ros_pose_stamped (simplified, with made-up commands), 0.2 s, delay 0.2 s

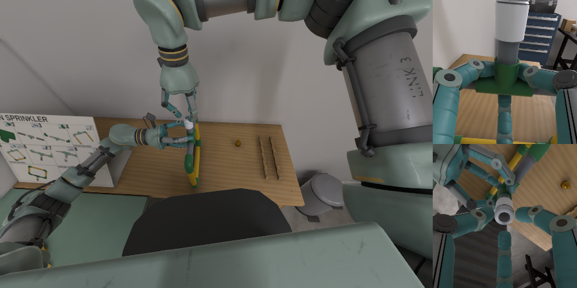R 448 42 310, 1 0 -100, 2 -100 0, 30, tips 0 -23 147, 20 12 147, -20 11 146. L 448 45 202, -7 -100 -3, -83 4 56, 29, tips 0 23 146, 20 -8 146, -20 -12 145. Base. Head -7 53. Camera 100 -7 603, 60 -7 -80, -12 -99 0
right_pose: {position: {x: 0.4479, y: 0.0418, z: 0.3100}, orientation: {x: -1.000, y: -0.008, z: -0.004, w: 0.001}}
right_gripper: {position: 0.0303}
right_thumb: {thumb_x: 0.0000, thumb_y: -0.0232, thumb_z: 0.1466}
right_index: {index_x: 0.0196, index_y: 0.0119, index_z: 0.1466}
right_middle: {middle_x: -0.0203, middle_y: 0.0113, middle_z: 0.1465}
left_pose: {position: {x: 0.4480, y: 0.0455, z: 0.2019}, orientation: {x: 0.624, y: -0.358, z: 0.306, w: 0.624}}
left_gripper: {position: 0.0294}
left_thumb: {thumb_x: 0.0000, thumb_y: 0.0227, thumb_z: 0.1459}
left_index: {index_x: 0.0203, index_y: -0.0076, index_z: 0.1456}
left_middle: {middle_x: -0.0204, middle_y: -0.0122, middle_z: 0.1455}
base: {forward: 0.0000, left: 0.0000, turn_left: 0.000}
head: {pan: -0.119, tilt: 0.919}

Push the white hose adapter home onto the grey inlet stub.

right_pose: {position: {x: 0.4478, y: 0.0419, z: 0.3142}, orientation: {x: -1.000, y: -0.007, z: -0.003, w: -0.002}}
right_gripper: {position: 0.0252}
right_thumb: {thumb_x: 0.0000, thumb_y: -0.0196, thumb_z: 0.1466}
right_index: {index_x: 0.0161, index_y: 0.0100, index_z: 0.1466}
right_middle: {middle_x: -0.0165, middle_y: 0.0094, middle_z: 0.1465}
left_pose: {position: {x: 0.4482, y: 0.0454, z: 0.2014}, orientation: {x: 0.625, y: -0.358, z: 0.305, w: 0.624}}
left_gripper: {position: 0.0145}
left_thumb: {thumb_x: -0.0010, thumb_y: -0.0104, thumb_z: 0.1268}
left_index: {index_x: -0.0208, index_y: 0.0121, index_z: 0.1117}
left_middle: {middle_x: 0.0196, middle_y: 0.0128, middle_z: 0.1095}
head: {pan: -0.121, tilt: 0.919}
